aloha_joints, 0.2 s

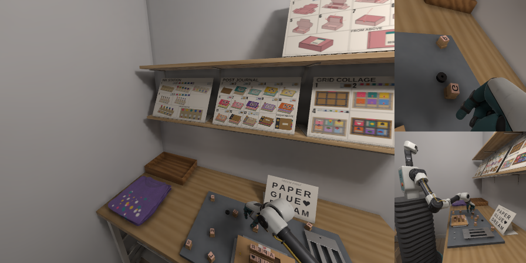R joints -2 42 105 40 -62 12, 446 -398 93, 0 9 -100, 100 0 0, 17, tips 15 25 125, 15 69 125, 6 44 75, -10 41 66, -21 39 59. Torso joints 456. Base. Camera 80 -30 757, 90 -24 -37, -26 -96 0
[-0.040, 0.727, 1.839, 0.700, -1.084, 0.212, 0.17, 0.015, 0.025, 0.125, 0.015, 0.069, 0.125, 0.006, 0.044, 0.075, -0.010, 0.041, 0.066, -0.021, 0.039, 0.059, 0.456, 0.000, 0.000, 0.000]

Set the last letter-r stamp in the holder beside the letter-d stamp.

[-0.129, 0.859, 1.823, 0.719, -0.969, 0.100, 0.17, 0.015, 0.025, 0.125, 0.015, 0.069, 0.125, 0.006, 0.043, 0.074, -0.010, 0.040, 0.066, -0.021, 0.039, 0.059, 0.456, 0.000, 0.000, 0.000]
